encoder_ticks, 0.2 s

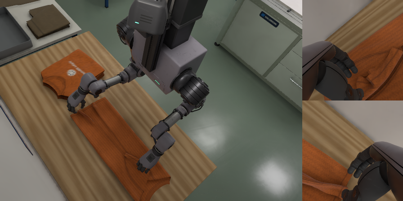R joints -20 -4 120 -3 -64 -2, 356 -254 66, -2 0 -100, 100 0 -2, 33, tips 15 23 124, 23 71 125, 5 71 125, -13 70 122, -33 71 109. L joints -39 -7 132 -2 -56 -5, 258 252 76, -1 0 -100, -100 0 1, 32, tips 15 -23 124, 23 -70 125, 5 -70 125, -13 -70 122, -33 -71 110. Torso joints 554. Base. Camera 649 446 1362, -45 -31 -84, -75 65 16
1816,2000,3413,2019,1323,2020,33,15,23,124,23,71,125,5,71,125,-13,70,122,-33,71,109,1610,1974,3546,2026,1405,1990,32,15,-23,124,23,-70,125,5,-70,125,-13,-70,122,-33,-71,110,554,0,0,2048

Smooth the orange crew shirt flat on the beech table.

1837,1995,3395,2013,1303,2020,16,15,33,124,22,61,125,5,61,125,-13,65,122,-32,66,109,1656,1977,3525,2020,1356,1997,18,15,-31,124,22,-64,125,5,-65,125,-12,-64,122,-31,-64,110,554,0,0,2048
